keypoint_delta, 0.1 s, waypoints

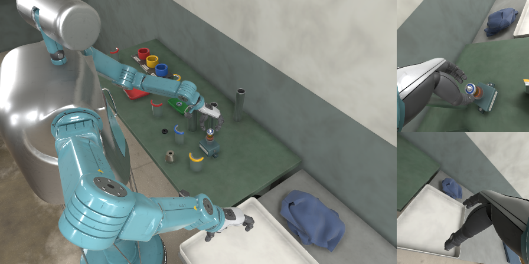R 100 840 423, 0 100 0, 94 0 35, 96, tips 15 -12 123, 21 106 124, 4 106 125. L 73 977 978, 0 100 -1, -99 0 -11, 42, tips 15 -18 125, 23 -75 126, 6 -76 125. Base. Camera 1974, 1 72 70, 100 -2 0

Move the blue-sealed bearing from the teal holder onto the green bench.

L499520500501501501501500502t500500500i500500500m500500499 B500500500
